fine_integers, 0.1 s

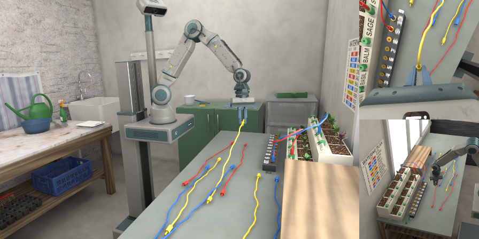R 512 4 174, 4 -12 -99, -92 -39 1, 13. Base. Camera 718 -1151 472, -42 88 -23, 91 42 -6
51165,432,17363,25447,-16921,1521,1301,0,0,0

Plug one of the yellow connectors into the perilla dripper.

56742,104,18925,25861,-15020,3184,0,-3,1,1
